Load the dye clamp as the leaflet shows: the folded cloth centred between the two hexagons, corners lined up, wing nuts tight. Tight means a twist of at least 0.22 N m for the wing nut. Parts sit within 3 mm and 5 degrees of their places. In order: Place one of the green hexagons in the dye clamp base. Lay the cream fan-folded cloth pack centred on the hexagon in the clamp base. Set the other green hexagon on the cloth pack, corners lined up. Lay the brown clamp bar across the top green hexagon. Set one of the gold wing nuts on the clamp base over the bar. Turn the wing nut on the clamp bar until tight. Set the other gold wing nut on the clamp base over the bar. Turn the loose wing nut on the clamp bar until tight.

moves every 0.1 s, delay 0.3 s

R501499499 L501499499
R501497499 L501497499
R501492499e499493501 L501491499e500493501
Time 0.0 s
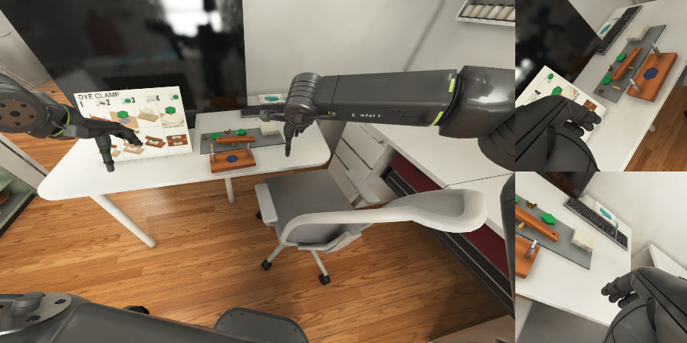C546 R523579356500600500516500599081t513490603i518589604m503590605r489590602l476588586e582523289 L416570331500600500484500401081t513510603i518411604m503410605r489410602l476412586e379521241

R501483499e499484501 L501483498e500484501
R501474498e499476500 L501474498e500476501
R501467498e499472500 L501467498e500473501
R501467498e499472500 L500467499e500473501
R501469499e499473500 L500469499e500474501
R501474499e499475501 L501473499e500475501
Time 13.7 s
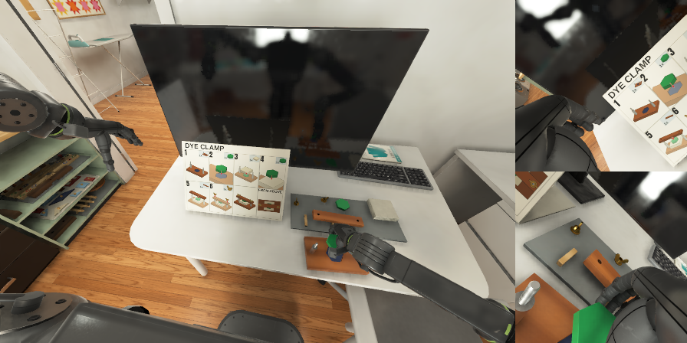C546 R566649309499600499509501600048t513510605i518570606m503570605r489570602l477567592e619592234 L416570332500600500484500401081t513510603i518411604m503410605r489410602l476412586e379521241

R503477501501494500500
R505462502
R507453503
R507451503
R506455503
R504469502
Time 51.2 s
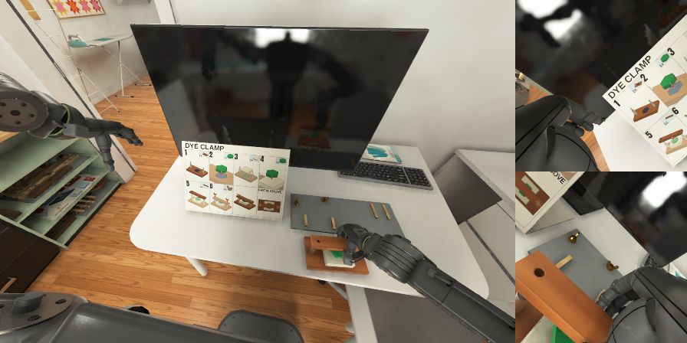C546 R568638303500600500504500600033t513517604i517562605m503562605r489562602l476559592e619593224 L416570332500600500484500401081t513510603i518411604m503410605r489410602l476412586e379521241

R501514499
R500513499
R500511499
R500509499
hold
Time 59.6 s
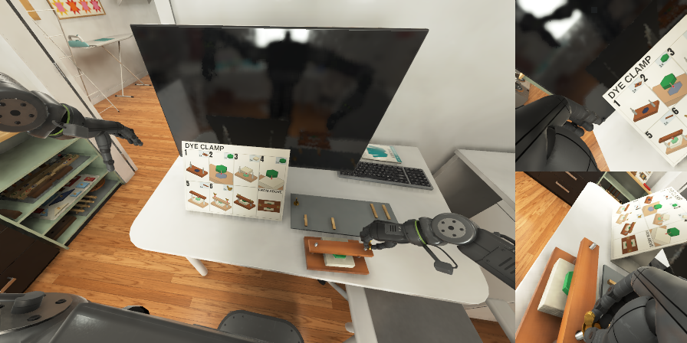C546 R588636301500600500410499543007t513531604i518549605m504551605r490548602l477547592e627573224 L416570332500600500484500401081t513510603i518411604m503410605r489410602l476412586e379521241

R500507499
R500509499
R500509499
R500508499
hold
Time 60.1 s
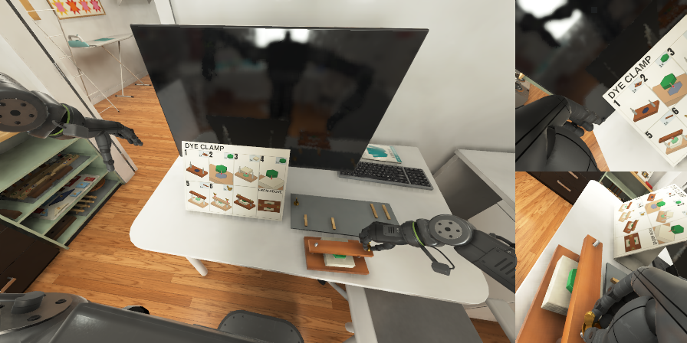C546 R588638301500600499410501543007t513531604i518549605m504551605r490548602l477547592e627574225 L416570332500600500484500401081t513510603i518411604m503410605r489410602l476412586e379521241

Rt499511496i499497499m500495498
hold
hold
R500502500499521498500t500506499i500499500m500498500
R499501500497543496500t501500500i501500500m501500500
R499500501496559495500t500499500i500501500m500501500r500501500l500501500
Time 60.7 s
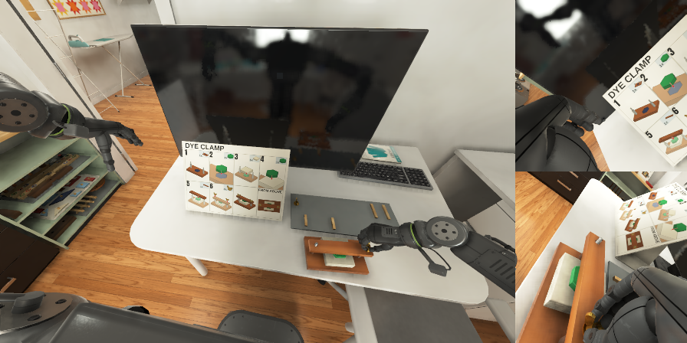C546 R588640301500600500410501543007t513530604i518548604m504551605r490548601l477547592e627576225 L416570332500600500484500401081t513510603i518411604m503410605r489410602l476412586e379521242

R498500501495565496500
R498500501495568498500
R499499502495570499500l500501500
R501499503495571500500
R502499502495571500500
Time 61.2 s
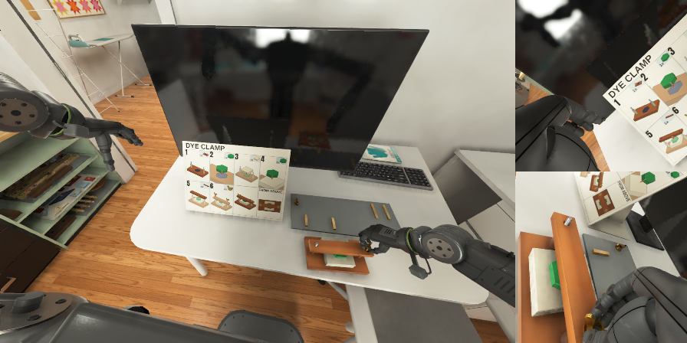C546 R588640301505600491451510587010t513529604i518549604m504553605r490550602l477547592e629571222 L416570332500600500484500401081t513510603i518411604m503410605r489410602l476412586e380521241

R502499501496561500500e487536516
R502499500497549501500e491522519
R500499500498538501500r500497499e500498526
R499500500498533501500e507476534
R500497500498525501500m501498501e509462537
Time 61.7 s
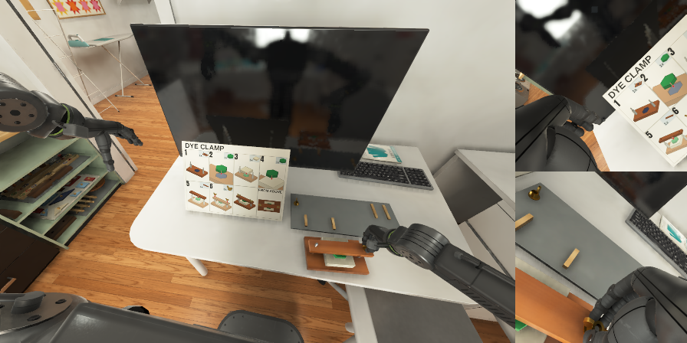C546 R587640302494599484532517593010t513529604i518550605m504553605r490551602l477548592e625582224 L416570332500600500484500401081t513510603i518411604m503410605r489410602l476412586e379521241

R498488501498505501500
R496479503498481500500m501499500r501496498e509467507
R494477500499456500500t501500500r501495498
R495481497500440500500m499499499r501497499
R497489494500431501500t500499500i500501500m499500500r500503501l500505500
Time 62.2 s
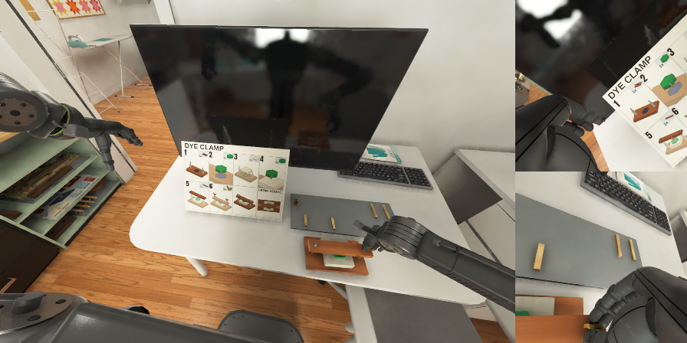C546 R586638303486598485564521574010t513528604i518549604m504552606r489550602l477548592e627572235 L416570332500600500484500401081t513510603i518411604m503410605r489410602l476412586e379521241

R498494493500427501500r499505501
R500497493501426501500t499499500i500502501m500501500r499505501l500505500
R501498494502426501500
R503498494502426501500
R504498494502426501500
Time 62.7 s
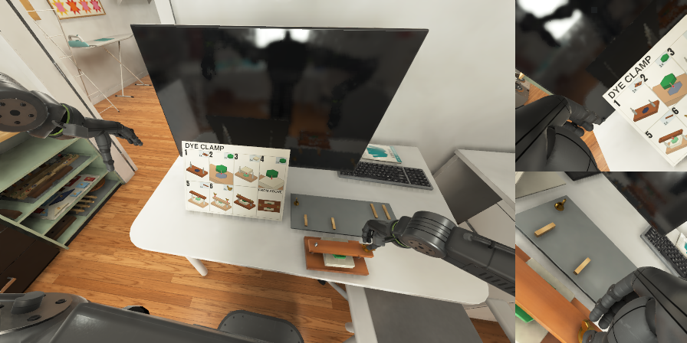C546 R585633301501597477497523597010t513528604i518550604m504551605r490550601l477552592e629565230 L416570332500600500484500401081t513510603i518411604m503410605r489410602l476412586e379521241

R505498495501425502500
R505499496500425502500
R505499497500425502500e495510529
R506499498500425501500e494508532
R506499499500426501500e493501536
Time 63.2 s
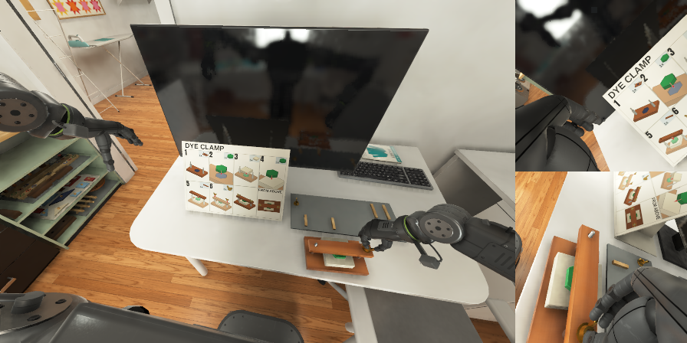C546 R587633299520597489416523549012t513527604i518551605m504552605r489552602l477554592e629564230 L416570332500600500484500401081t513510603i518411604m503410605r489410602l476412586e379521241

R506499501499427501500e493486541
R505499502499427500500e491469548
R507498503499430500500e489459548
R507497502499449499500e491465534
R506497500499471499500e494476520
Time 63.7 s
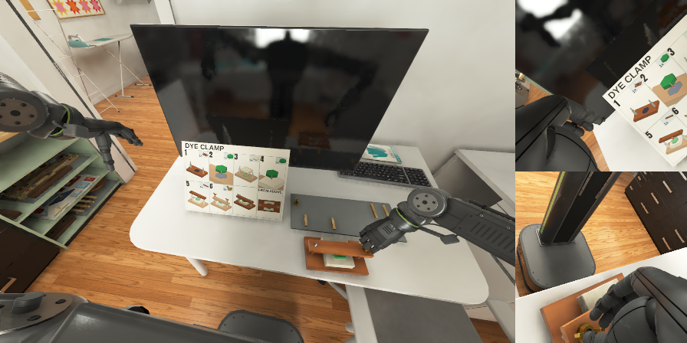C546 R589633299517598512419521446012t513527604i518551605m504552605r489552602l477554592e626563246 L416570332500600500484500401081t513510603i518411604m503410605r489410602l476412586e379521241

Re496489511
hold
hold
hold
hold
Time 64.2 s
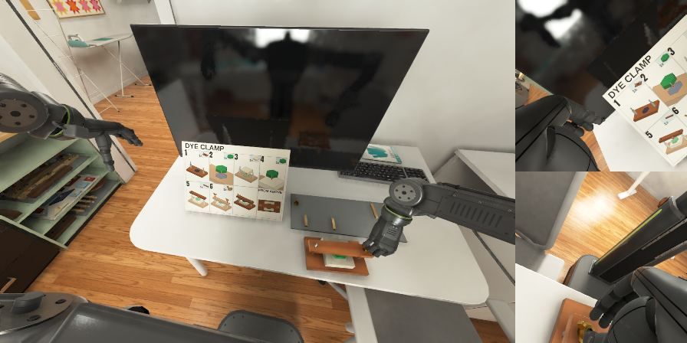C546 R591633300509598519458521412012t513527604i518551605m504552605r489552602l477554592e624554254 L416570331500600500484500401081t513510603i518411604m503410605r489410602l476412586e379521241

hold
hold
R500500499
R499500499
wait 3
R499513498500507500500
R499525496501518500500e499507502
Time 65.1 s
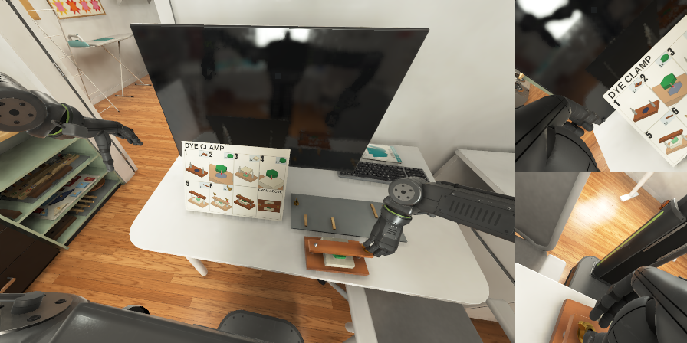C546 R590632300509598519459521411012t513527604i518551605m504552605r489552602l477554592e624554255 L416570331500600500484500401081t513510603i518411604m503410605r489410602l476412586e379521241

R497525495501537500500
R495515495501555500500
R494507496501568500500
R494504498500575501500m499504504e511501467
R494503500500578501500m499506505
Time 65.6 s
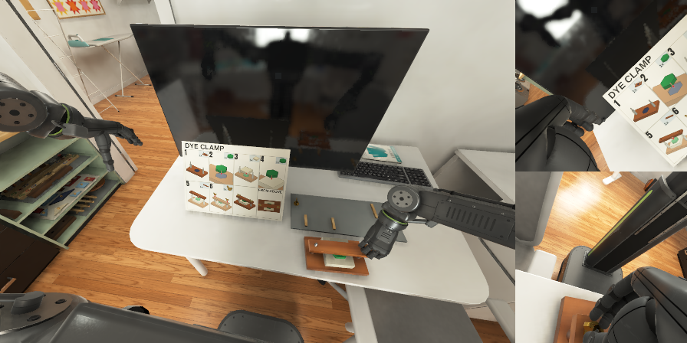C546 R590638299514598516439521423011t513527604i518551605m504549603r489552602l477554592e624556255 L416570331500600500484500401081t513510603i518411604m503410605r489410602l476412586e379521241

R494503502500578501500m499508505
R495503503500578501500t501502500m499509506
R496503504501578501500t502502500m499511506
R497504505501578501500m499512507
R497504506501578501500t502503500m499513507
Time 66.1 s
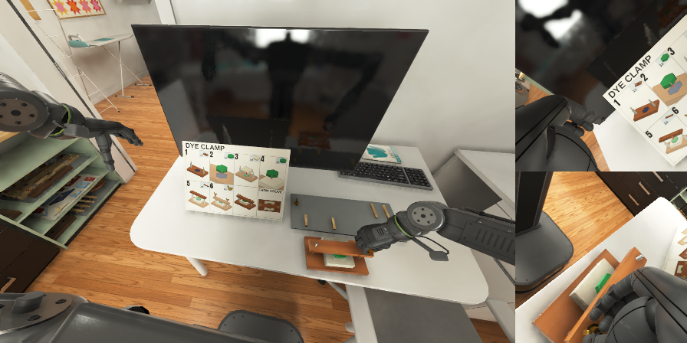C546 R587639299522597495405523522011t511525605i518551605m504547602r489552602l477554592e629556241 L416570332500600500484500401081t513510603i518411604m503410605r489410602l476412586e380521242

R499504506501578502500m499514507
R500504507502579501500t502503499m499515507
R501504507502579501500m499516507
R503504506502579500500t503503499m499517508e495509524
R504504506502579500500m499518508e493510531
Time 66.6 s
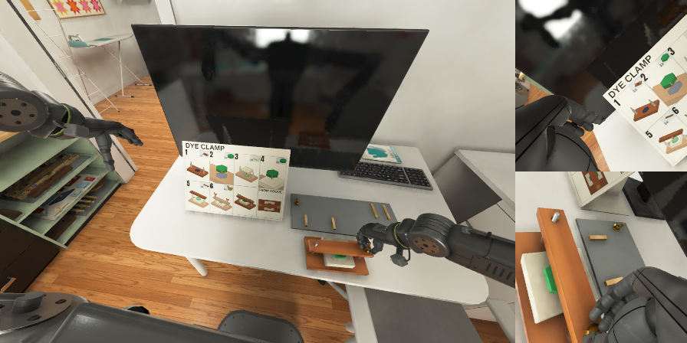C546 R586639301509597479464523590011t512526605i518551605m503547603r489553602l477554592e630557235 L416570332500600500484500401081t513510603i518411604m503410605r489410602l476412586e380521242

R504503505502571500500t503504499m499519508r501499500e492509532
R502495502502534500500m499520507e497501514
R499486499501490500500m499520507
R497483497500453500500m499520506r500498500
R496483494500432500500t500501500m500503500
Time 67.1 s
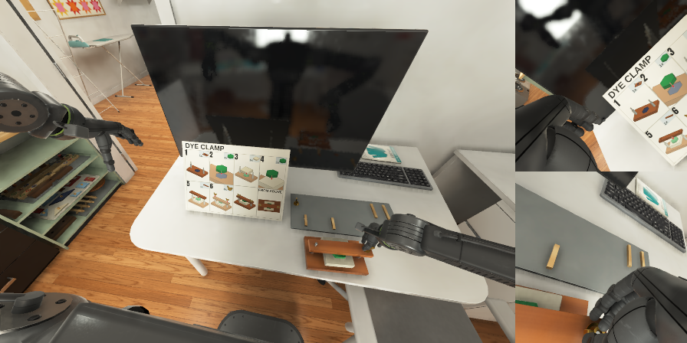C546 R586639303487598482559522578011t513526605i518551605m503548604r490553602l477554592e628560243 L416570332500600500484500401081t513510603i518411604m503410605r489410602l476412586e379521242

R497487491501423500500t498498501m501489497
R498492491502420501500m501486495
R501496492502419501500r500501500
R503498494502419501500m500495498
R504498495502419501500e500495509
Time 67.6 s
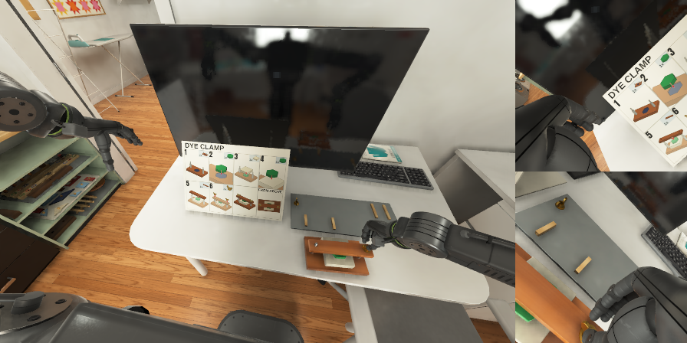C546 R585633301504597477486523596014t513528605i518551605m503557608r490552602l477554592e630557233 L416570332500600500484500401081t513510603i518411604m503410605r489410602l476412586e379521241

R505498495501419502500e498496520
R505498495501419502500e496497528
R505498496500419502500e494499535
R506498498500418502500e492499539
R507498500499418502500e490499541
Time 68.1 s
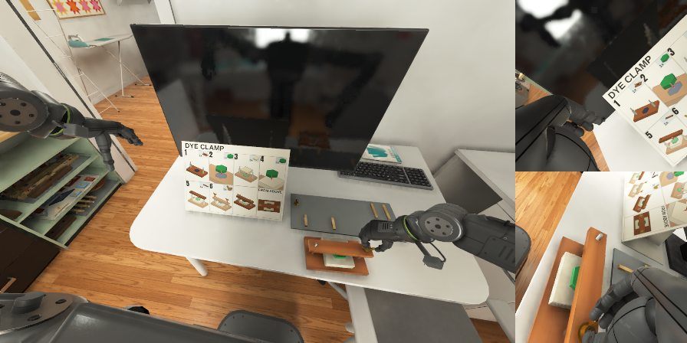C546 R587633299521597491411523540012t513527605i518551605m503552605r490553602l477554592e630556234 L416570332500600500484500401081t513510603i518411604m503410605r489410602l476412586e379521241

R507498502499418501500e488496543
R506498503499423501500e487490542
R504498502499443500500e490490531
Re493493518
hold
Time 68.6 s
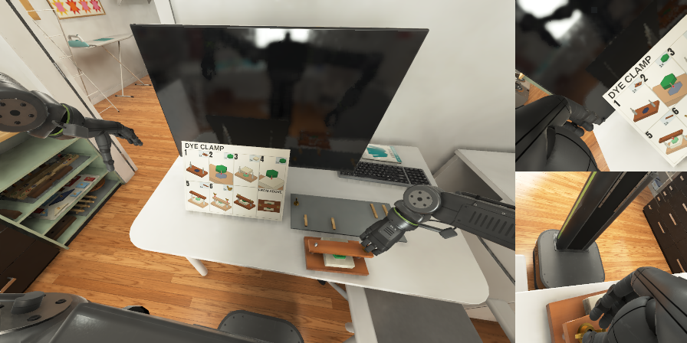C546 R590633299514598516431521431012t513527605i518551605m503552605r490553602l477554592e626555250 L416570332500600500484500401081t513510603i518411604m503410605r489410602l476412586e379521241

hold
R500499499500498500500
hold
hold
R501514500500495500500
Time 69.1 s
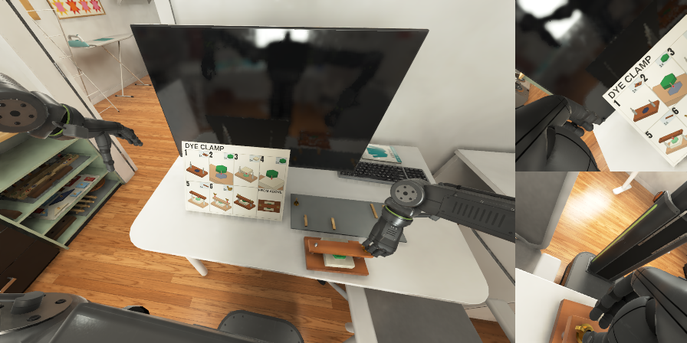C546 R590633300510598519454521414012t513527605i518551605m503552605r490553602l477554592e624553255 L416570331500600500484500401081t513510603i518411604m503410605r489410602l476412586e379521241

R501526500
R499526498500516499500e498508505
R496516496500543499500e504505490
R495507496500564499500m500502501e510502475
R495505498500575500500m500505503e512503467
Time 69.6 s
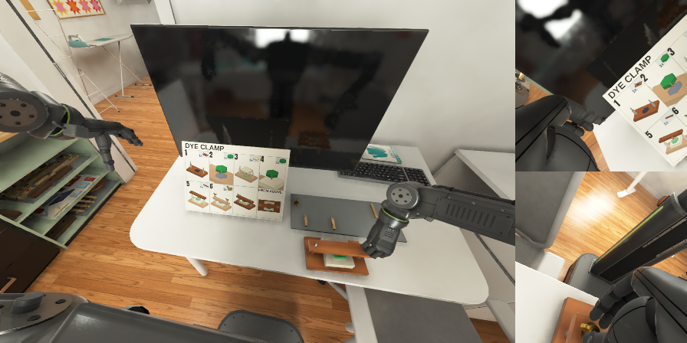C546 R590637300509598519456521412012t513527605i518551605m503552605r490553602l477554592e623554256 L416570332500600500484500401081t513510603i518411604m503410605r489410602l476412586e379521241

R494504499500580501500m500507504e512501464
R494503501500582501500m499509505
R494503502500582501500t501502499m499510506
R495503503500582501500m499511506
R496503504501580501500m499512507e504508470
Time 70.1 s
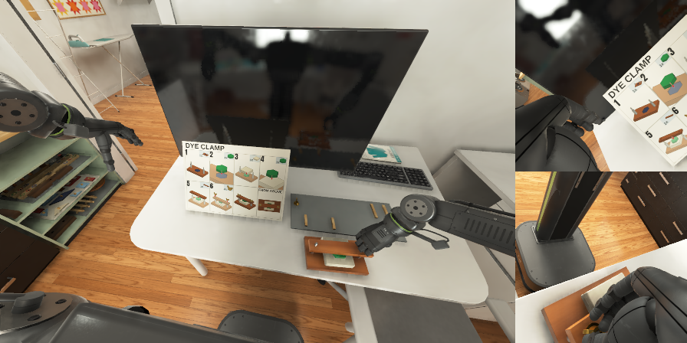C546 R588639299522598505405522478011t512526605i518551605m504547601r490553602l477554592e627555249 L416570332500600500484500401081t513510603i518411604m503410605r489410602l476412586e380521242

R496504505501579502500t501502499m499513507e503510476
R498504506501579502500m499514507
R499504506502580502500t501503499m499516508
R500504507502581501500m499517508r500499500
R502504507502582500500m499518508
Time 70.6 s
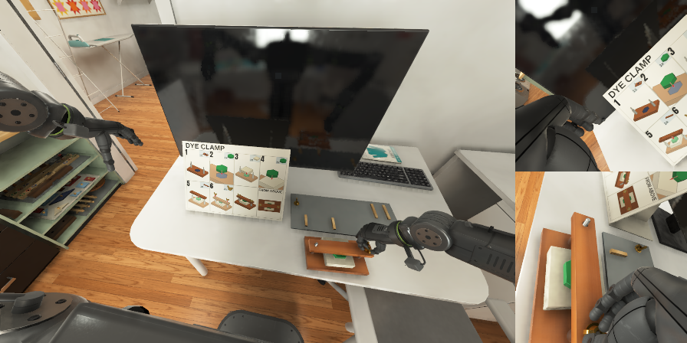C546 R586639300515597483438523575011t512525604i518551605m504547602r490553602l477554592e630557236 L416570332500600500484500401081t513510603i518411604m503410605r489410602l476412586e380521242

R503504507502583500500t502504500m499519508e494509531
R504503506502578500500m499520508r499498499e492508535
R502495503502541500500m499521508
R499486500501495500500m499521508r500497499
R497483497501456500500t502503499m499521507
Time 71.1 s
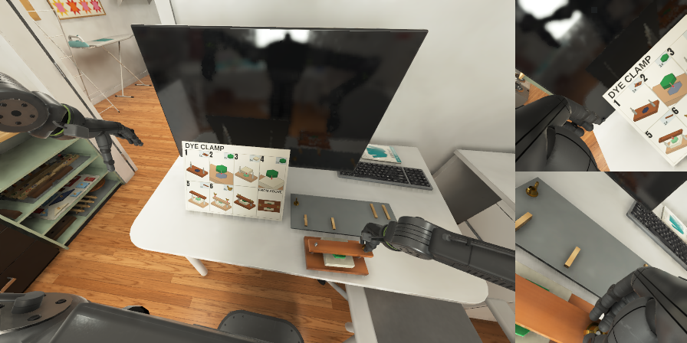C546 R586639303492598479539522589011t512526604i518551605m503547603r490554603l477554592e629560239 L416570332500600500484500401081t513510603i518411604m503410605r489410602l476412586e379521242

R497483494500434500500m500502500
R497487491501424501500t500499500m501489496r500501500
R499491491501421501500t499497501m501487496
R501495492502420501500m501490496
R503497494502419501500
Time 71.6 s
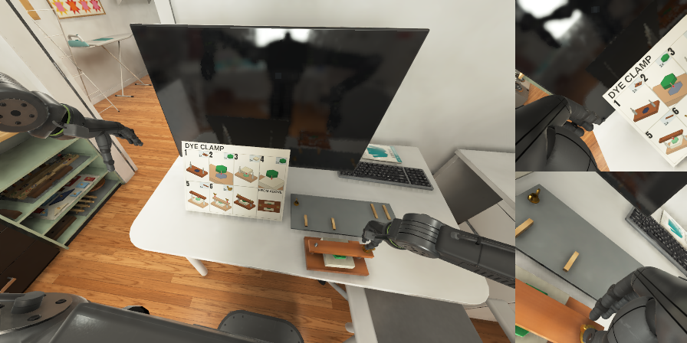C546 R585634302497597478517523596016t514530604i518551605m503564610r489551602l477554592e629559237 L416570332500600500484500401081t513510603i518411604m503410605r489410602l476412586e379521241

R504498494501419502500
R504498495501419502500
R505498496501419502500e496500529
R506498497500419502500e494500535
R506498498500418502500e492498540
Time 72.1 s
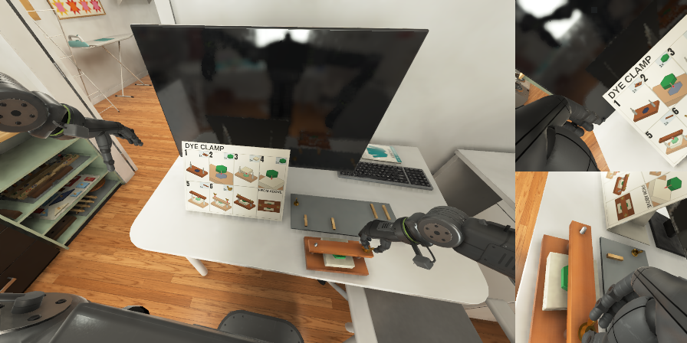C546 R587633299519597486422523558013t513527605i518551605m504552605r489552602l477554592e630557232 L416570332500600500484500401081t513510603i518411604m503410605r489410602l476412586e379521241

R506498499499418502500e490496542
R506498501499418501500e488491544
R506498502499421501500e486486544
R505498502499441500500e488485534 Le501498501
hold
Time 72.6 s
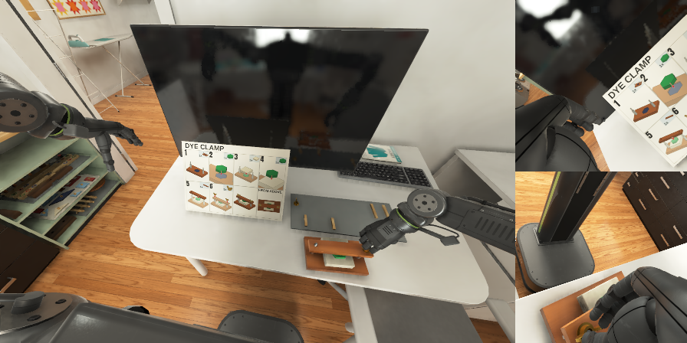C546 R589633299519598510413522455013t513527605i518551605m504552605r489552602l477554592e627557244 L416570332500600500484500401081t513510603i518411604m503410605r489410602l476412586e379521241

R502499500499485499500
R501499499
hold
hold
R500513499500495500500
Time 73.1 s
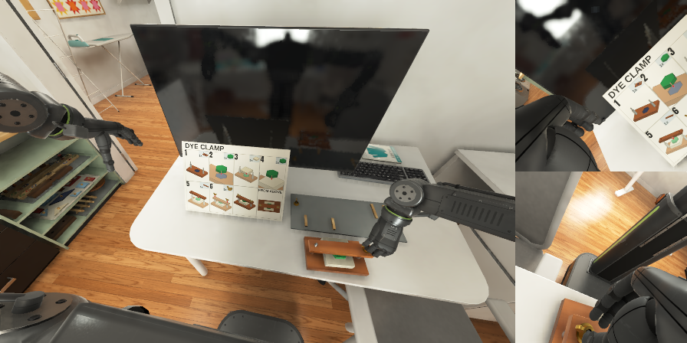C546 R590633300509598519456521413013t513527605i518551605m504552605r489552602l477554592e624552255 L416570331500600500484500401081t513510603i518411604m503410605r489410602l476412586e380521241

R500525499
R498525498500516500500
R497516496500543500500e506507486
R495506496501565500500e511503473
R494502496501576500500e512501468
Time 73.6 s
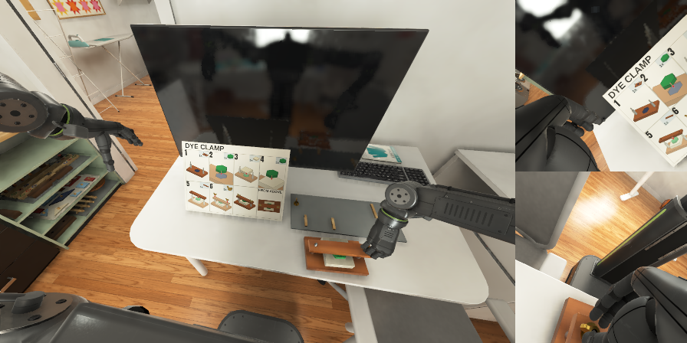C546 R590638300509598519459521411013t513527605i518551605m504552605r489552602l477554592e623553257 L416570332500600500484500401081t513510603i518411604m503410605r489410602l476412586e380521241

R493500498500580500500e512501464
R493500500500581501500t500501499m499499500e511503461
R493500501500582501500r500498500e510504460
R494500503501582501500
R495500504501581502500
